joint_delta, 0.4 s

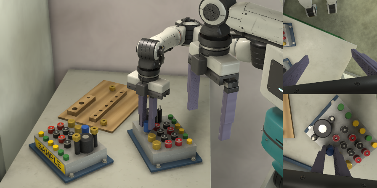R joints 77 71 -70 114 -91 99 -169, 401 -342 93, 1 0 -100, -52 85 -1, 22. L joints 139 13 -111 75 -43 97 -124, 437 57 343, 0 0 -100, 0 100 0, 128. Torso joints 322. Base. Camera 946 826 894, -36 -80 -47, -91 40 1

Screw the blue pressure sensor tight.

R489497514498498506948493 B500500500
